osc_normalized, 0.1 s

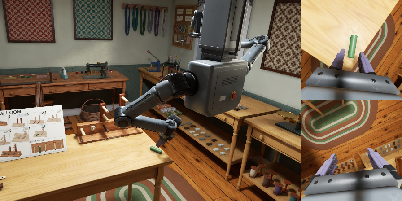R 383 -508 430, 14 6 -99, 91 -41 10, 94. L 257 116 75, 41 10 -91, 23 -97 0, 44. Base. Camera -722 1050 836, 72 -61 -33, -63 -78 6

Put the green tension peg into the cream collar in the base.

[0.000, 0.000, 0.000, 0.000, 0.000, 0.000, -1.00, 0.027, 0.001, -0.098, -0.005, 0.002, 0.001, 0.07, 0.000, 0.000, 0.000]
